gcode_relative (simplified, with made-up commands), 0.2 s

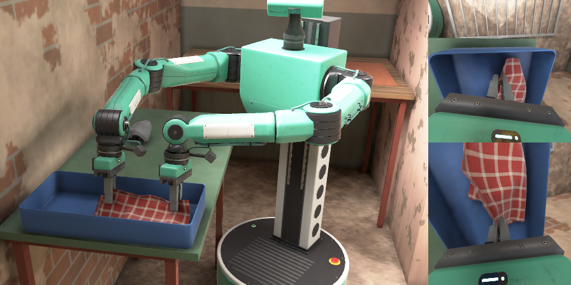R 830 -101 65, 20 11 -97, 85 48 23, 3. L 736 56 59, 18 11 -98, 93 32 21, 8. Base. Camera 1531 806 731, -72 -56 -41, -62 78 2

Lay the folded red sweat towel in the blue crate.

T1 G91 G1 X-14.9 Y-8.3 Z-14.9 A-2.7 B4.7 C-0.2 S5.2
T2 G91 G1 X-14.7 Y-8.1 Z-14.8 A-2.7 B4.8 C-0.1 S4.3
